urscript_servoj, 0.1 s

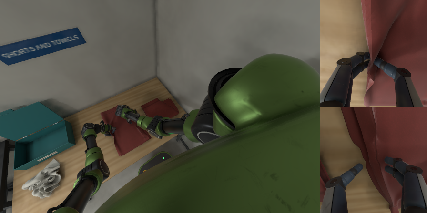R joints -24 25 50 -31 -91 -61, 548 -60 32, 0 10 -100, 2 100 10, 50, tips 0 -34 146, 12 33 147, -12 33 147. L joints 2 19 54 43 -81 75, 555 155 18, 0 -5 -100, -6 -100 5, 0, tips 0 7 141, 12 -9 144, -12 -10 145. Torso joints 770. Base. Head -35 60. Camera 89 -37 959, 41 -29 -87, -57 -82 0
servoj([-0.4205, 0.4301, 0.8778, -0.5376, -1.5879, -1.0608]) # right
rq_move(155) # right
set_thumb([0.000, -0.034, 0.146]) # right
set_index([0.012, 0.033, 0.147]) # right
set_middle([-0.012, 0.033, 0.147]) # right
servoj([0.0332, 0.3376, 0.9492, 0.7549, -1.4214, 1.3111]) # left
rq_move(255) # left
set_thumb([0.000, 0.007, 0.141]) # left
set_index([0.012, -0.009, 0.144]) # left
set_middle([-0.012, -0.010, 0.145]) # left
set_torso([0.770])
set_base([0.000, 0.000, 0.0000])
set_head([-0.6093, 1.0468])

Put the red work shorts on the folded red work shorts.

servoj([-0.4195, 0.4412, 0.8421, -0.5377, -1.5665, -1.0490]) # right
rq_move(151) # right
set_index([0.012, 0.034, 0.147]) # right
servoj([0.0322, 0.3406, 0.9416, 0.7556, -1.4188, 1.3093]) # left
set_thumb([0.000, -0.011, 0.130]) # left
set_index([0.012, 0.008, 0.137]) # left
set_middle([-0.012, 0.009, 0.136]) # left
set_base([0.000, 0.000, -0.0003])
set_head([-0.6078, 1.0466])
